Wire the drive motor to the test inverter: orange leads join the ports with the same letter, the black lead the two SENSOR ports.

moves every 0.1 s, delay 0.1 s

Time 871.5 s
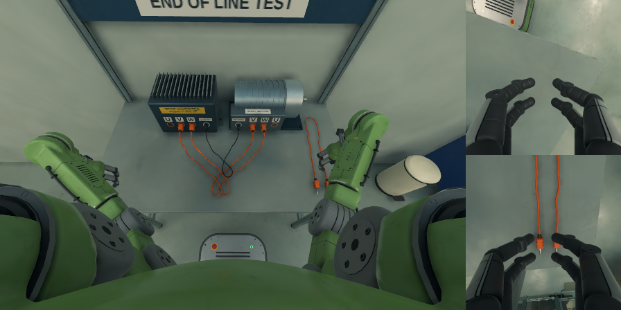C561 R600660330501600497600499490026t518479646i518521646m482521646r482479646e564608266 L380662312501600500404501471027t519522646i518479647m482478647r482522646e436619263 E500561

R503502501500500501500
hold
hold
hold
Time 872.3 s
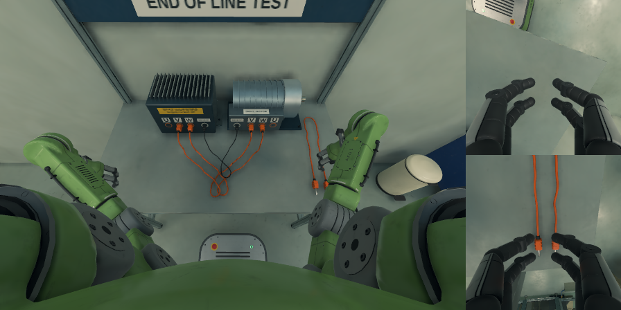C561 R598661329500600497600500490026t518479646i518521646m482521646r482479646e561608264 L378661312501600500404501471027t519522646i518479647m482478647r482522646e433619262 E500561

R498507495
R494514492
R492519490
R492523489500499500500
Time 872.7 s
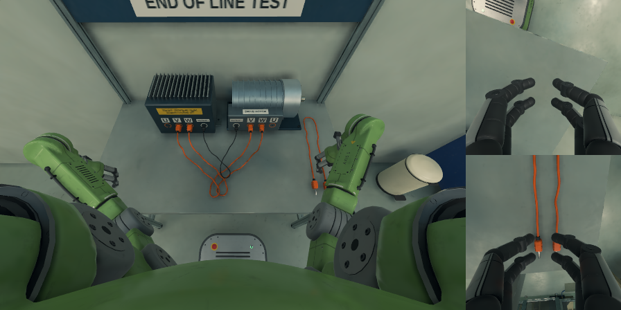C561 R596666327500600497600500490026t518479646i518521646m482521646r482479646e559611261 L378661312500600500404500471027t519522646i518479647m482478647r482522646e433619262 E500561

R493523489
R495518492
R497511494
R498505497
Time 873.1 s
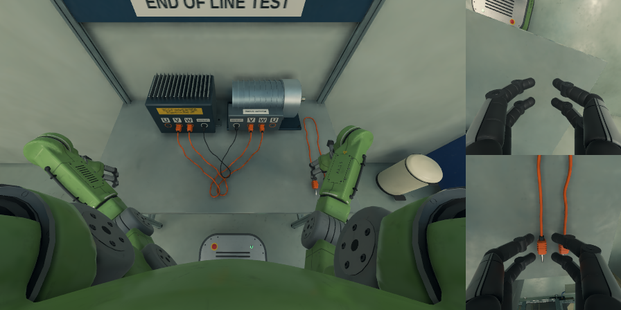C561 R594674324500600497600500491026t518479646i518521646m482521646r482479646e557614258 L378661312500600500404500471027t519522646i518479647m482478647r482522646e433619262 E500561

hold
hold
hold
R500503499
R499508499
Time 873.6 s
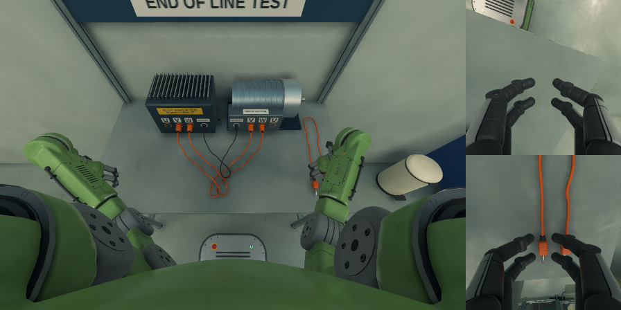C561 R593674324500600497600500491026t518479646i518521646m482521646r482479646e557614258 L378661312500600500404500471027t519522646i518479647m482478647r482522646e433619262 E500561

R498514499
R497517499
R498517499
R499515498
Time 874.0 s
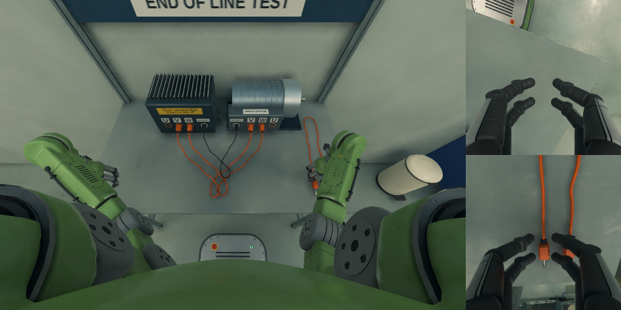C561 R592680324500600497600500491026t518479646i518521646m482521646r482479646e556617257 L378661312500600500404500471027t519522646i518479647m482478647r482522646e433619262 E500561

R500511499
R501508499t500502500i500497500m500497500r500502500
R501505499t500505500i500495500m500495500r500504500
Rr500504500
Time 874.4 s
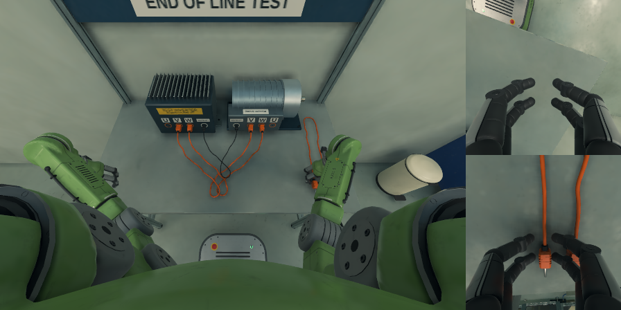C561 R592685323500600497600500491024t518480646i518520647m482520647r482479646e556618257 L378661312500600500404500471027t519522646i518479647m482478647r482522646e433619262 E500561

R500500499t500505500i500495500m500495500r500505500
Rt500505500i500495500m500495500r500505500
Rt500504500i500495500m500500499r500499500
Rt500505500i500495500m500500499r500499500
